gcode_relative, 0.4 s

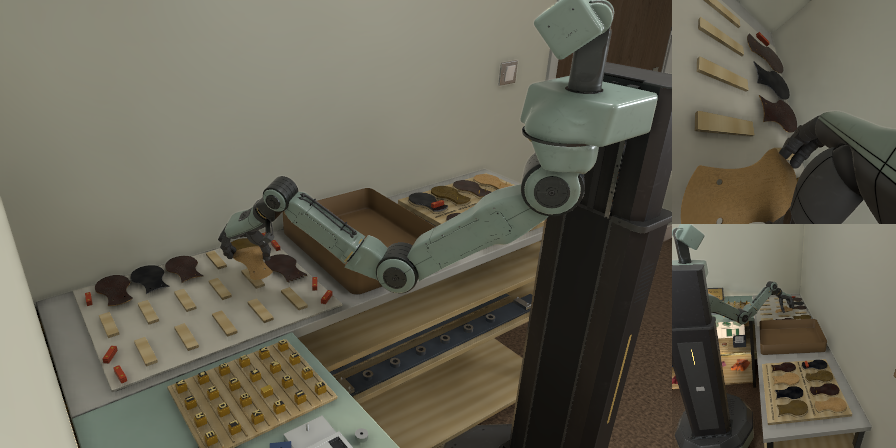R 508 -621 79, -23 -27 -94, 70 -71 3, 83, tips 19 4 148, 31 107 150, 8 107 150, -13 49 75. Base. Camera 1027 704 879, -46 -76 -45, -85 53 -2

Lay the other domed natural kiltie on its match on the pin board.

G91 G1 X-60.4 Y-17.7 Z62.8 A1.0 B1.7 C0.8 S82.0
M100 (ring) 0.0 -0.1 1.0
